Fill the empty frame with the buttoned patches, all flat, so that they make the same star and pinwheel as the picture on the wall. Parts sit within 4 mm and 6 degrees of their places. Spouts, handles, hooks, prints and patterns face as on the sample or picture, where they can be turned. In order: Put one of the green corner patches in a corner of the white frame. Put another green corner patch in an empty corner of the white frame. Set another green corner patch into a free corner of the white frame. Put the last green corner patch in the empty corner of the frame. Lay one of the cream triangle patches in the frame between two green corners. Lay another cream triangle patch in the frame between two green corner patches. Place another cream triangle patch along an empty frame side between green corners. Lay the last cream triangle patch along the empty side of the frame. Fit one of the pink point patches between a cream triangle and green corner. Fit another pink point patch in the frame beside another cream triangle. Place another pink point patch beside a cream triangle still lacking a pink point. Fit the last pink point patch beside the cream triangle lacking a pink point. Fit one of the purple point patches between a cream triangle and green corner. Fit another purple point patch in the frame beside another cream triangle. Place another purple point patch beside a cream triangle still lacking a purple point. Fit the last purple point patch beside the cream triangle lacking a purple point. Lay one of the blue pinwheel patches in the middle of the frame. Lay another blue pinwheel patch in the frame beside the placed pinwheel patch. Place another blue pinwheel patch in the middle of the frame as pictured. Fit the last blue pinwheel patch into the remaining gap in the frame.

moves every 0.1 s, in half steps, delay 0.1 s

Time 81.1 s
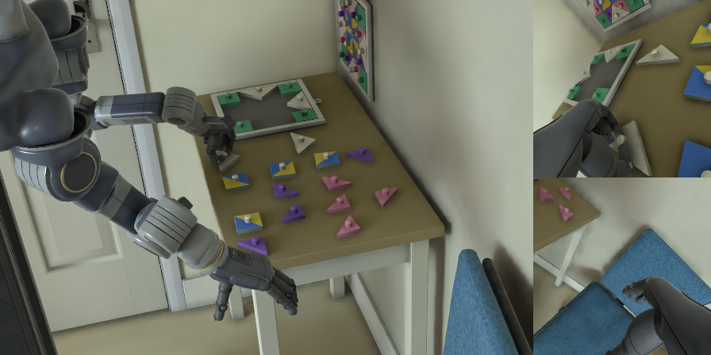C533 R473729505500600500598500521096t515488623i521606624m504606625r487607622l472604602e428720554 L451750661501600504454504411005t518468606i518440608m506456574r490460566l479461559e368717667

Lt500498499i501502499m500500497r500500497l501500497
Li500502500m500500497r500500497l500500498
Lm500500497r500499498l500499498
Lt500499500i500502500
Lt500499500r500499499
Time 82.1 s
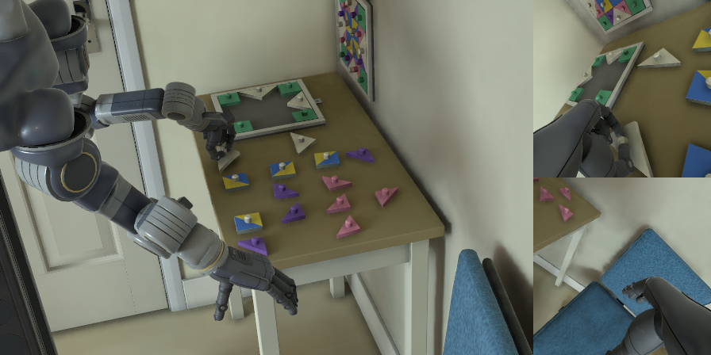C533 R473729505500600500598500521096t515488623i521606624m504606625r487607622l472604602e428720554 L451747662502600504454505411003t518467606i519442608m506456568r490459561l478460555e368717667

L502462577500498500500e491476524
L503476592e482474526
L503492597e478476520
L503498599500498500500e481478517
L503498599e488478517
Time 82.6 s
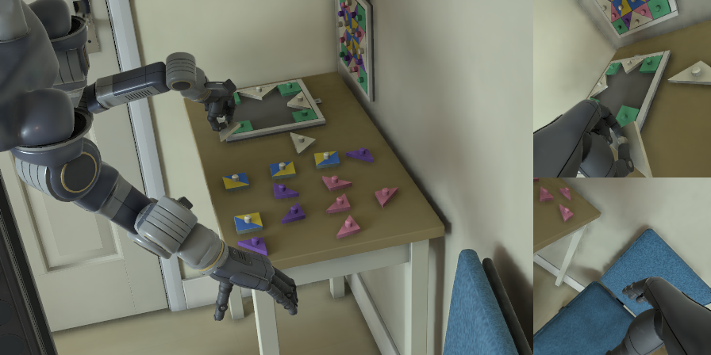C533 R473729505500600500598500521096t515488623i521606624m504606625r487607622l472604602e429721554 L452739683502600504455504411003t518466606i518442608m506456568r490459561l478460555e365712673

L503500597e492478516
L504504595501498498500e496480518
L501510585e500484513
L501516568e504490508
L500518540503498499500e503498503
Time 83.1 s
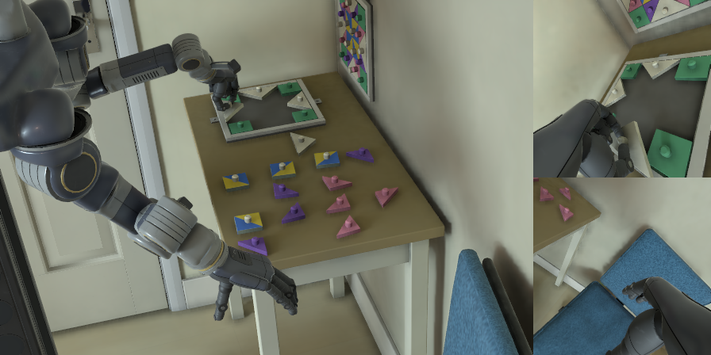C533 R473729505500600500598500521096t515488623i521606624m504606625r487607622l472604602e429720554 L454740709502600503456504410003t518466606i518442608m506456568r490459561l478460555e363706677

L500516517
L501508504
L498502499500500500500
hold
hold
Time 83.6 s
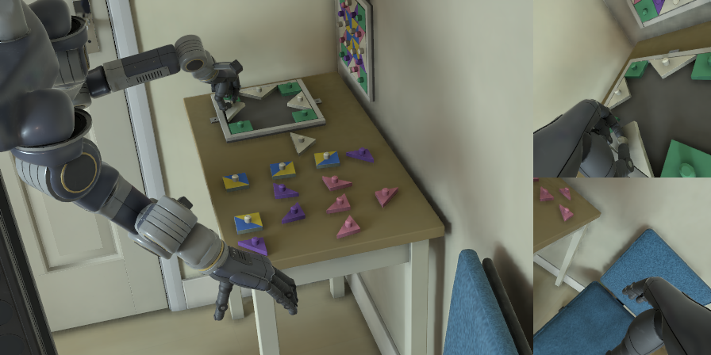C533 R473729505500600500598500521096t515488623i521606624m504606625r487607622l472604602e429721554 L454744716502600504457504410003t518466606i518442608m506456568r490459561l478460555e364706677

hold
hold
L501496496
hold
hold
hold
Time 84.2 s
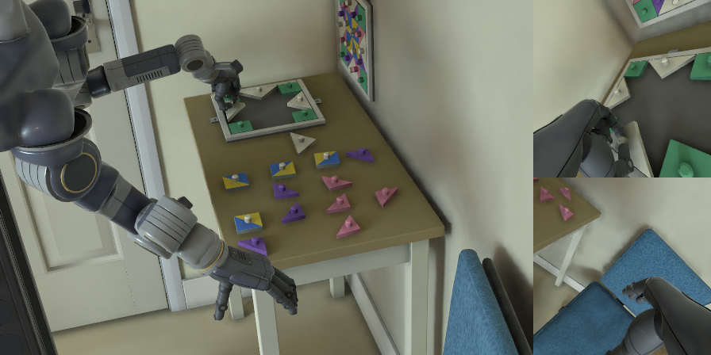C533 R473729505500600500598500521096t515488623i521606624m504606625r487607622l472604602e429721554 L454744715502600504457504410003t518466606i518442608m506456568r490459561l478460555e364706678

L498504499500494500500
L498512499500490500500
L501516498
L499514497
L496508499
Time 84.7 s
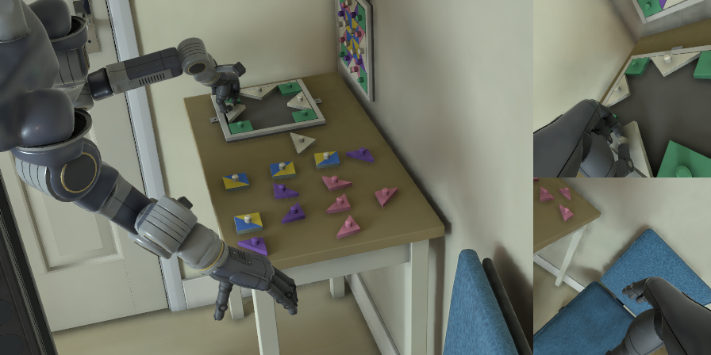C533 R473729505500600500598500521096t515488623i521606624m504606625r487607622l472604602e429721554 L454746715502600504461504408003t518466606i518442608m506456568r490459561l478460555e365707677

L494504498
L495504496500498500500
L497504497
Lt500499500i500501500
Lt500501500i500499500
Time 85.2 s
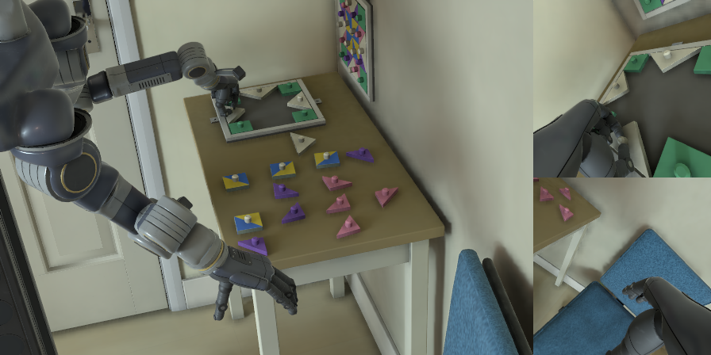C533 R473729505500600500598500521096t515488623i521606624m504606625r487607622l472604602e429721554 L454748715502600504462504408003t518466606i518442608m506456568r490459561l478460555e365708676

L498496499t500502500i500498500
Lt500504501i500496499
Lt500504501
Lt500502500i499496500m500500502r500500502l500500501
Lt500500499m500500504r500501503l500500502
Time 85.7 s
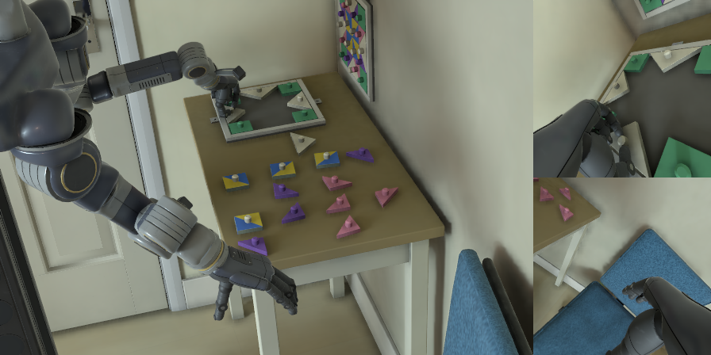C533 R473729505500600500598500521096t515488623i521606624m504606625r487607622l472604602e429721554 L453748715502600504462504408008t518470607i518438607m506456568r490459561l478460555e365708676

L499494497t499501499i499497500m500500504r500501503
L501484496r500500502l500500502
L505474493500504500500t500501500i500499500m500500502r500500502
L509468486500512500500
L515466482503520499500l501501501e497480514
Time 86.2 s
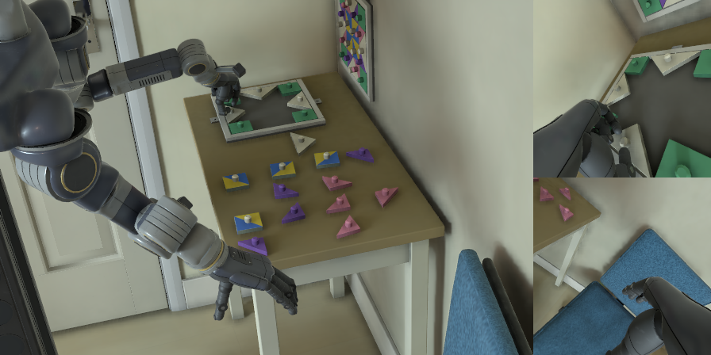C533 R473729505500600500598500521096t515488623i521606624m504606625r487607622l472604602e429721554 L454746715501600504461504408012t517472606i517434608m506456573r490459565l478460558e365707677

L521470476501530498500m500500501
L527476473500536500500
L527484472500538500500l500501501
L530492470500538500500
L530496468500538500500
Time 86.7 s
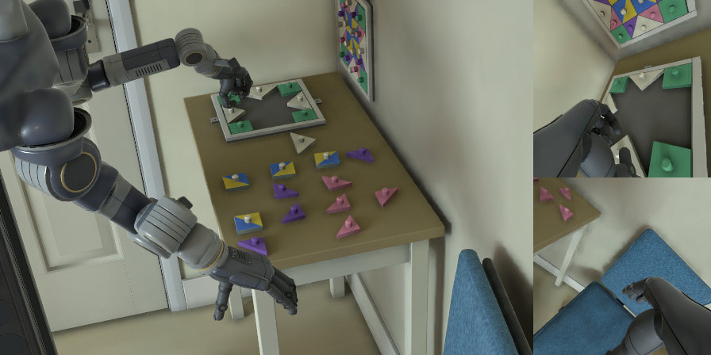C533 R473729505500600500598500521096t515488623i521606624m504606625r487607622l472604602e428720554 L460739709503600504437504423012t518472606i518434608m506457574r490460566l479461559e364703680

L530498468500538500500e506484513
L530498468501538498500e506482513
L529498468499536497500
L528498470498536499500
L530496470500538500500
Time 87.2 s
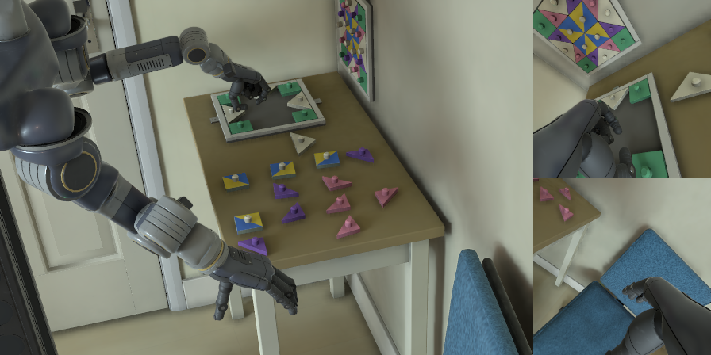C533 R473729505500600500598500521096t515488623i521606624m504606625r487607622l472604602e428720554 L469739701504600502414505450012t518472606i518434608m506457574r490460566l478461560e366699683

L530496468500538500500
L530498468500538500500
L530498468501538498500
L530498468501538498500
L530498470500536500500e532484512
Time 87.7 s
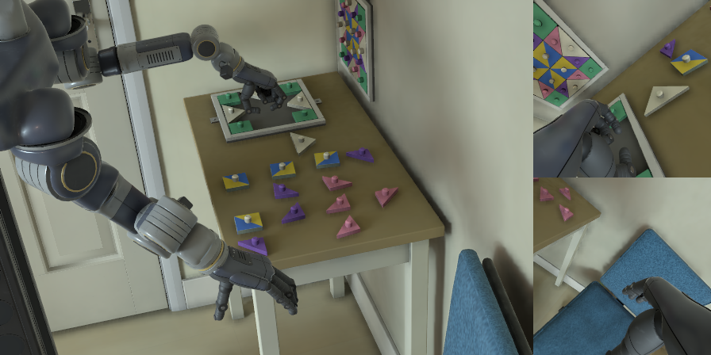C533 R473729505500600500598500521096t515488623i521606624m504606625r487607622l472604602e428720554 L478739693504600501401504484012t518472606i518434608m506457574r490460566l478461560e372695686

L530498470500536500500e536486511
L529498468500538500500e538494505
L529498468500538500500e542496502
L530498468501538498500e544494501
L530500468500538500500
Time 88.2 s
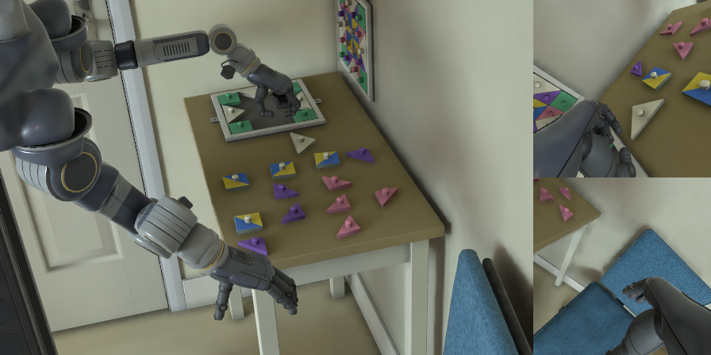C533 R473729505500600500598500521096t515488623i521606624m504606625r487607622l472604602e429720554 L487739685504600499402504519012t518472606i518434608m506457574r490460566l478461560e382692688

L530502468500538500500
L528506470500536500500
L528510470500534500500
L527514473501530498500
L521518478501522498500
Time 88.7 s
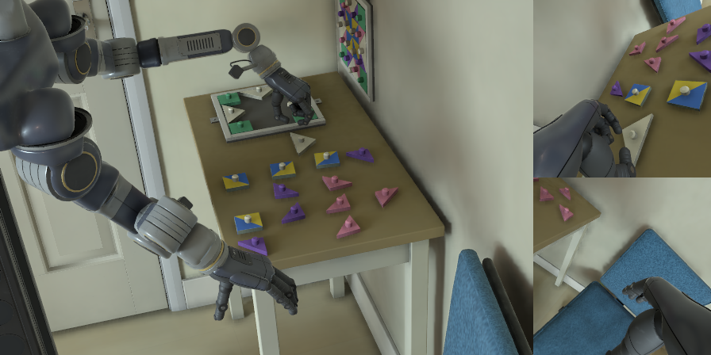C533 R473729505500600500598500521096t515488623i521606624m504606625r487607622l472604602e428720554 L495740676503600498415504552012t518472606i518434608m506457574r490460566l478461560e396692687

L512518485500514500500
L505510493
hold
hold
L497510497
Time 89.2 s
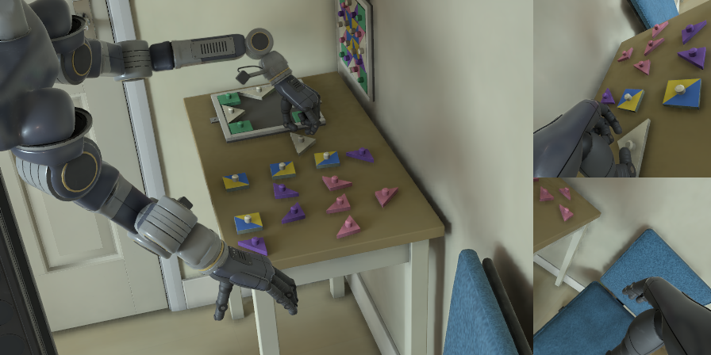C533 R473729505500600500598500521096t515488623i521606624m504606625r487607622l472604602e428720554 L499744673503600497421504561012t518472606i518434608m506457574r490460566l478461560e402693685

L497522497
L498524499
L498522499t500496500i500504500e505504498
L499514497t500495500i501505500
L498506499i501505500
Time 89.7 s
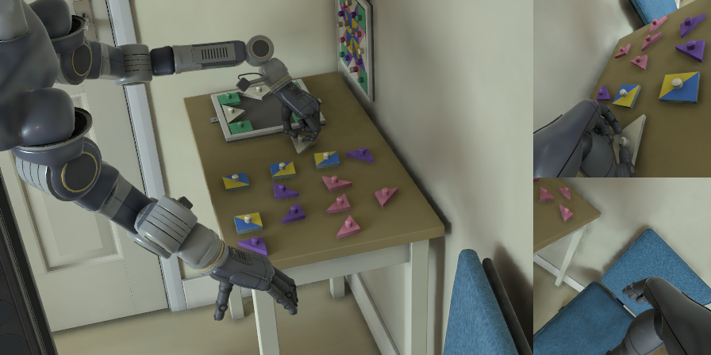C533 R473729505500600500598500521096t515488623i521606624m504606625r487607622l472604602e428720554 L498749673503600497421504561011t518471606i518435608m506457574r490460566l478461560e402695684

Li501505500
Lt500499500
Lt500502500i500501500
Lt500501499i500501499m500500498r500500498l500499498
Lm500500497r500500497l501500497
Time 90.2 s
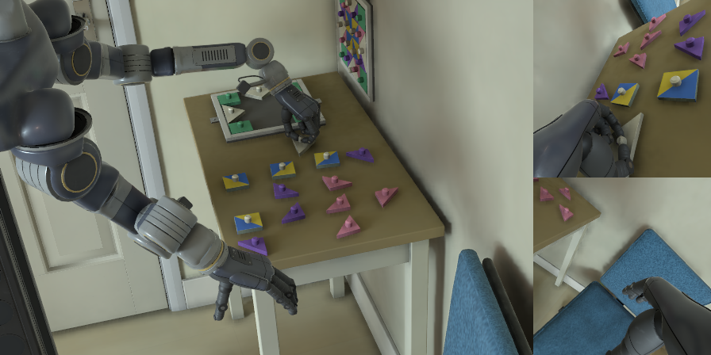C533 R473729505500600500598500521096t515488623i521606624m504606625r487607622l472604602e429720554 L498750673503600497421504561004t518467606i519441608m506457574r490460566l478461560e402695684

Lt500498500i500503499m500500497r500500497l501500497
L499498497t500498500m500500497r500500497l501499498
Lm500500497r500499498
Lt500498499i500502499l500499499
L498490499l500500499
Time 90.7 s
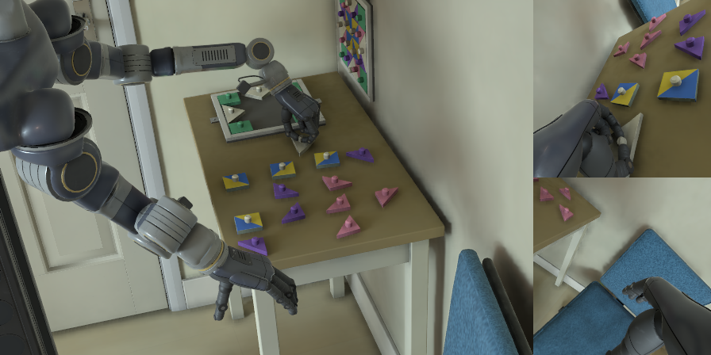C533 R473729505500600500598500521096t515488623i521606624m504606625r487607622l472604602e429720554 L498750673503600497421504561003t517467606i518443607m506456570r490459561l479460556e402695684

L498482499i500503499m500500499
L496478501500498500500r500500499
L493476502500494500500
L492474505500484500500
L492474510500474500500
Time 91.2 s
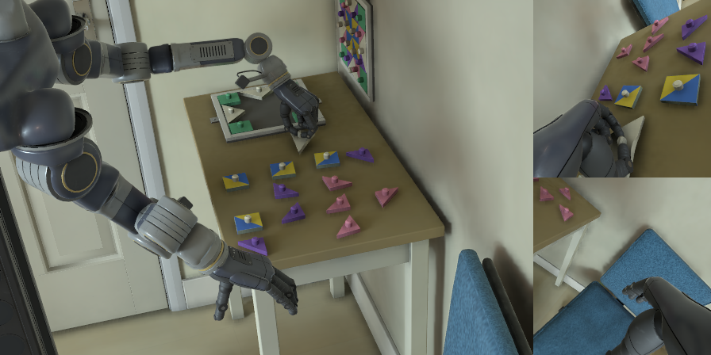C533 R473729505500600500598500521096t515488623i521606624m504606625r487607622l472604602e429720554 L498746674503600497420504559002t517466606i518443608m506456568r490459561l479460555e401694685

L490478511500466500500
L487480512500464500500e468490512
L487482512500462500500e468488512
L486484514500462500500e471490509
L486488516500462500500
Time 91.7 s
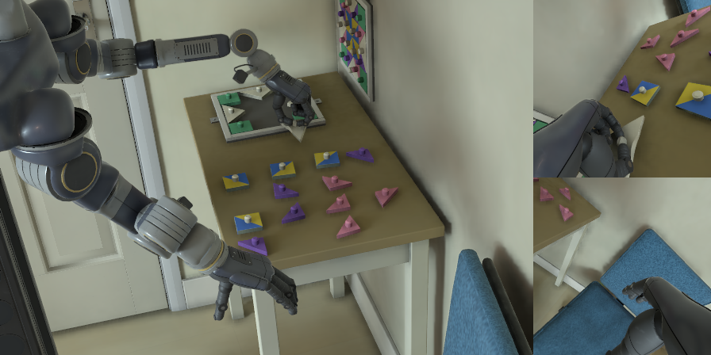C533 R473729505500600500598500521096t515488623i521606624m504606625r487607622l472604602e429720554 L495741678504600498405504532002t517466606i518443608m506456568r490459560l479460555e392692688

L485490518500462500500
L485494518500462500500
L485496518500462500500
L483498517500462500500
L482498519500462500500
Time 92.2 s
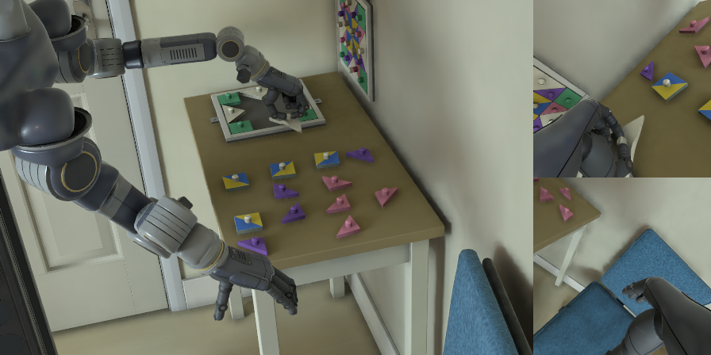C533 R473729505500600500598500521096t515488623i521606624m504606625r487607622l472604602e428720554 L492739683504600500400504497002t517466606i518443608m506456568r490459560l479460555e385692688

L485498518500464500500e492504499
L485498518502462501500e496504499
L484500520502462501500e498510495
L483500517500462500500e500514494
L483502517500462500500e503514492
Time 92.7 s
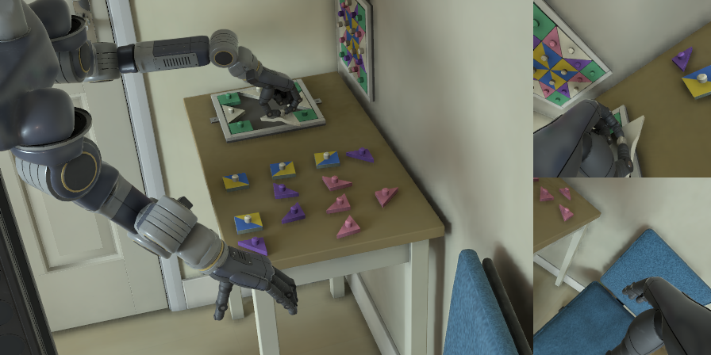C533 R473729505500600500598500521096t515488623i521606624m504606625r487607622l472604602e428720554 L487739689504600502408505462002t517466606i518443608m506456568r490459560l479460555e383694687

L485502518500462500500e506512494
L485504518500462500500
L485506518500464500500
L486508516500466500500
L486510516502468501500
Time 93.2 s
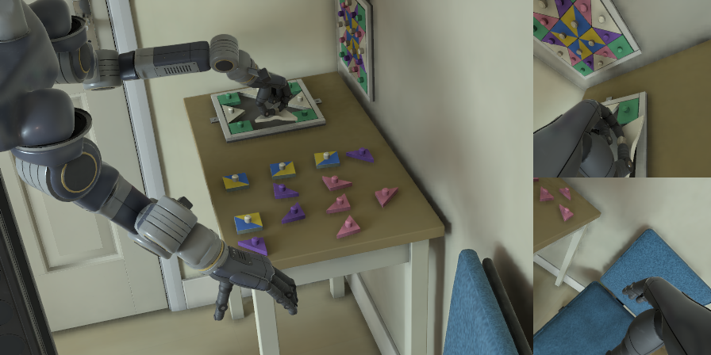C533 R473729505500600500598500521096t515488623i521606624m504606625r487607622l472604602e429721554 L483740694504600503427505432002t517466606i518443608m506456568r490459560l479460555e384698685

L489514513502476501500
L490514509500484500500
L495508502500492500500
hold
L498498499
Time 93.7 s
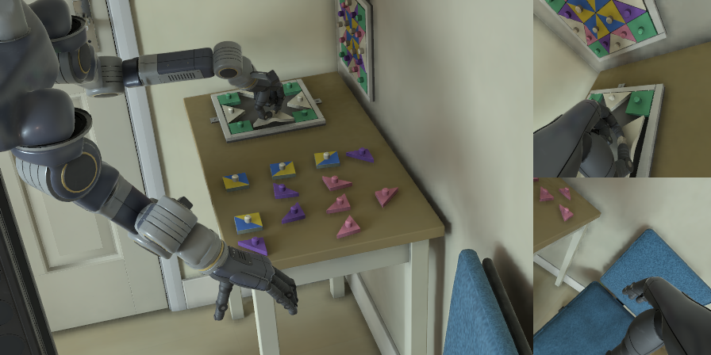C533 R473729505500600500598500521096t515488623i521606624m504606625r487607622l472604602e429721554 L481744698503600503442505419002t517466606i518443608m506456568r490459560l479460555e385701683

hold
hold
hold
L499506497
L501514498e504498501
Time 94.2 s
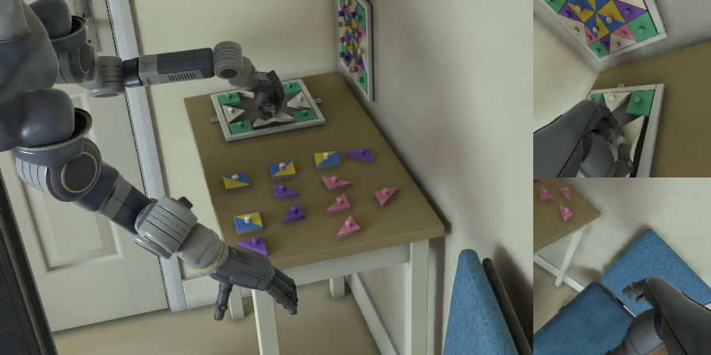C533 R473729505500600500598500521096t515488623i521606624m504606625r487607622l472604602e429721554 L481744698503600504442505419002t517466606i518443608m506456568r490459560l479460555e385701683

L501516498e504498501
L501512498e503502497
L498506495
L498504495
L497504497
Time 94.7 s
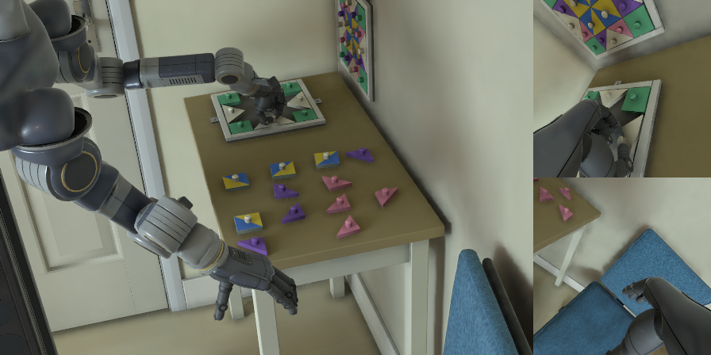C533 R473729505500600500598500521096t515488623i521606624m504606625r487607622l472604602e428720554 L481747698503600504442505419002t517466606i518443608m506456568r490459560l479460555e385701683

L499506497t500499500i501502499
L499502497t500499500i500501500
L499498497t500501500i500499500
L499496497t500502500i499498500
Lt500504500i499497500
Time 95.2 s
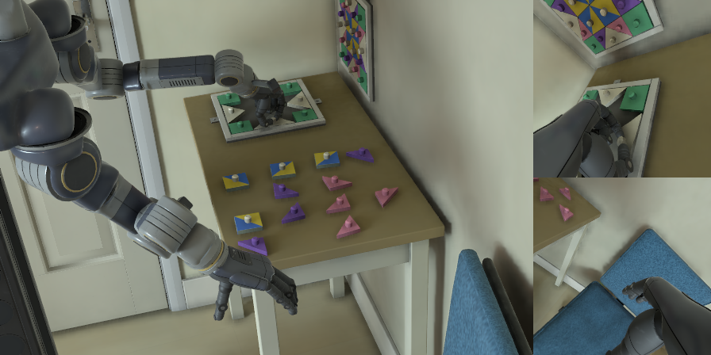C533 R473729505500600500598500521096t515488623i521606624m504606625r487607622l472604602e428720554 L481748698503600504442505419003t517467606i518442608m506456568r490459560l479460555e385702682

Lt500504501i500496500
Lt500502500i499496500m500500502r500500502l500500501
Lm500500504l500500502
L499494497t500501500i500497500m500500505r500500503l500500503
L499484496l500500502
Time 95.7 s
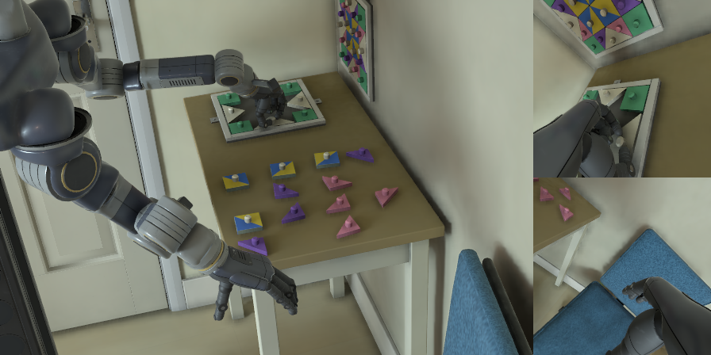C533 R473729505500600500598500521096t515488623i521606624m504606625r487607622l472604602e428720554 L481748697503600504442505419010t517471606i518436608m506457571r490459562l479460556e385702682

L502472490m500500502r500500502l500500502
L509460476500496500500r500500502
L517458457500492500500m500500501
L530468434500490500500r500501501l500501501e558488499
L535482421499490502500
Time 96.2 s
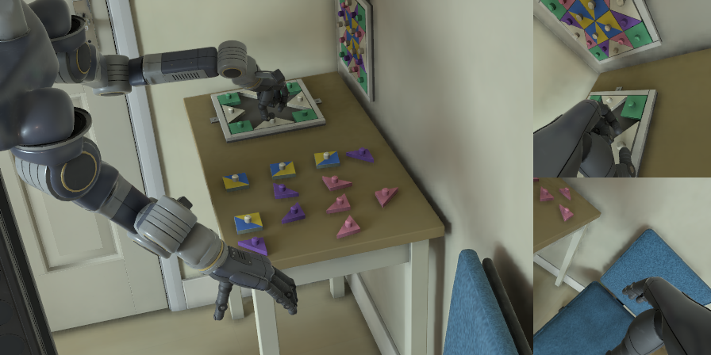C533 R473729505500600500598500521096t515488623i521606624m504606625r487607622l472604602e428720554 L484740691503600504445505417011t517472607i518434608m506457574r490459565l478460559e389700683

L537492415499490502500
L537496414500488500500
L537498414500488500500l501500500e579498469
L537500414500488500500e579494465
L537500415500488500500e577494458
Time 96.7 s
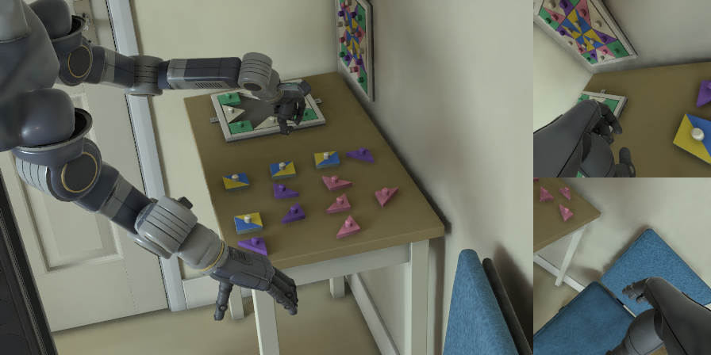C533 R473729505500600500598500521096t515488623i521606624m504606625r487607622l472604602e429720554 L495739668502600504454504411012t517472607i518434608m506457574r490460566l479461560e409700678

L537498415500488500500e575494451
L537498415500488500500e573492445
L537498414500488500500e570490440
L537498414500488500500e566488435
L537502415500490500500e562486429
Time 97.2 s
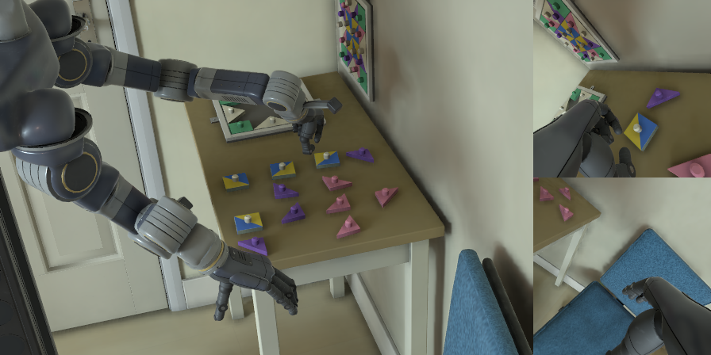C533 R473729505500600500598500521096t515488623i521606624m504606625r487607622l472604602e428721554 L506739645501600504465504406012t517472607i518434608m506457574r490460566l479461560e429698664

L535510419501490498500e554488426
L530518428501490498500e544490431
L519522452500494500500e527496448
L508520477500496500500
L502512494
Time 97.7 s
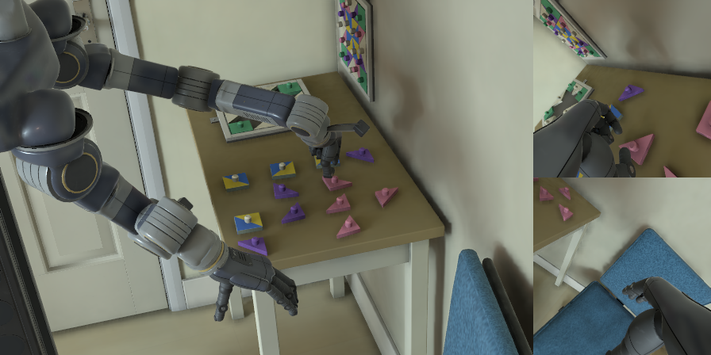C533 R473729505500600500598500521096t515488623i521606624m504606625r487607622l472604602e428720554 L514743627501600505473504404012t517472607i518434608m506457574r490460566l479461560e442695646

hold
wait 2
L498498499
hold
L497498501
hold
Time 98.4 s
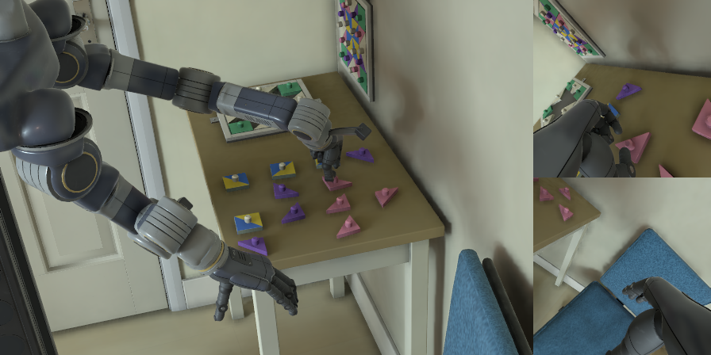C533 R473729505500600500598500521096t515488623i521606624m504606625r487607622l472604602e428720554 L514744626501600504473504404012t517472607i518434608m506457574r490460566l479461560e443696644

hold
hold
L497510501
L497522501
L498526499
L498524499t500496500i500505500
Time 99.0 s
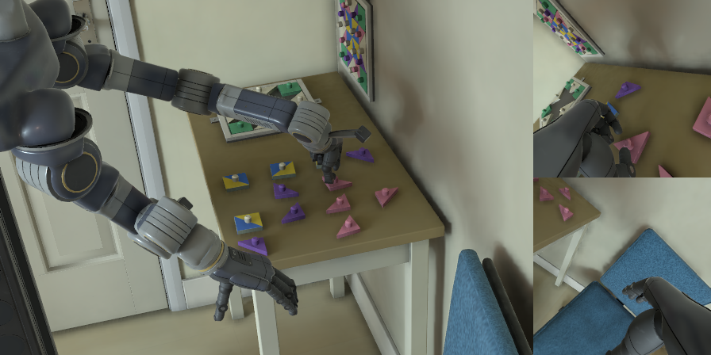C533 R473729505500600500598500521096t515488623i521606624m504606625r487607622l472604602e428720554 L514746627501600504473505404012t517472607i518434608m506457574r490460566l479461560e442697644

L496516499t500495500
L498506499i500506500
L498500499
Lt500501500i500501500
Lt500502499i500502499m500500499r500499499l500500499
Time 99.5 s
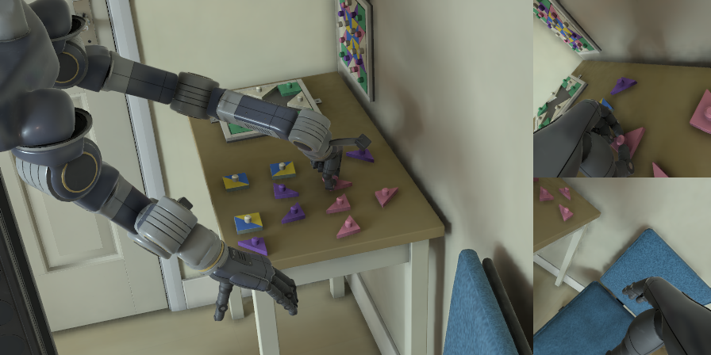C533 R473729505500600500598500521096t515488623i521606624m504606625r487607622l472604602e428720554 L514750627501600504473505404004t517467607i518440608m506457574r490460566l479461560e442698643

Lm500500497r500499498l500500498
Lt500499499i500503499r500500497l500500498
Lm500500497r499500498l500499498
Li500502499r499500498l500499498
hold
